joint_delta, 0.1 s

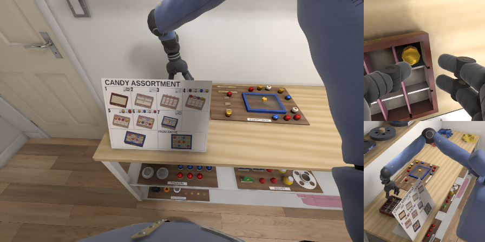R joints 121 -5 -131 84 -66 35 -92, 801 79 73, -3 -22 -97, -13 -97 22, 33, tips 0 -28 176, 15 27 178, -15 27 178. Torso joints 520. Base. Camera 135 8 553, 66 8 -75, 11 -99 0

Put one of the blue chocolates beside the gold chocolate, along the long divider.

R505505500503498503497501t500500500i500500500m500500500 B500500500
